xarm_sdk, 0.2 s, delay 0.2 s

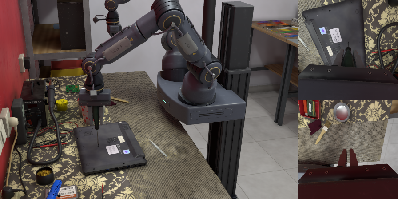R 341 -377 233, 0 0 -100, 0 -100 0, 8. L 500 260 132, 0 0 -100, 98 -21 0, 26. Base. Camera 588 1452 747, -22 -89 -41, -97 23 1
right.set_servo_cartesian([341.3, -377.4, 232.7, -179.8, 0.0, 0.2])
right.set_gripper_position(59)
left.set_servo_cartesian([499.8, 260.2, 131.5, -179.7, -0.2, 77.6])
left.set_gripper_position(203)
base.move(0.0, 0.0, 0.0)

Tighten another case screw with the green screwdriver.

right.set_servo_cartesian([341.3, -377.2, 232.8, -179.8, 0.0, 0.2])
right.set_gripper_position(68)
left.set_servo_cartesian([500.4, 260.2, 131.5, -179.8, -0.1, 127.4])
left.set_gripper_position(0)
base.move(-0.1, 0.0, 0.0)
